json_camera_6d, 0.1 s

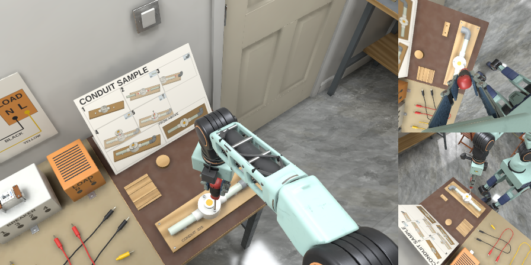R 43 141 911, 4 53 85, 93 30 -23, 32. Camera 1082, -2 -55 -84
{"arm": {"position": [0.043, 0.141, 0.911], "rotation": [0.377, -0.792, 0.480, 0.925, 0.302, -0.229], "gripper": 0.032}}

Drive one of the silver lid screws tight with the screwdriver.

{"arm": {"position": [0.043, 0.141, 0.911], "rotation": [0.382, -0.791, 0.479, 0.924, 0.306, -0.230], "gripper": 0.027}}
